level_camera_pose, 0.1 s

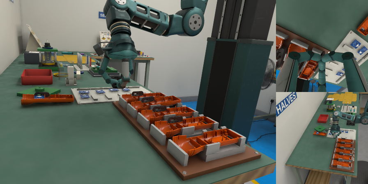R -51 154 596, -3 100 7, -42 -8 90, 2, tips 0 -12 136, 7 4 134, -7 4 133. Base. Camera 225, 2 27 96, 100 -8 0
R487539399497600507458492590002t500500500i500500500m500500500 B500500500

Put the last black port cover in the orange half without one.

R498539387497600506458493591000t500505496i496498496m504498497
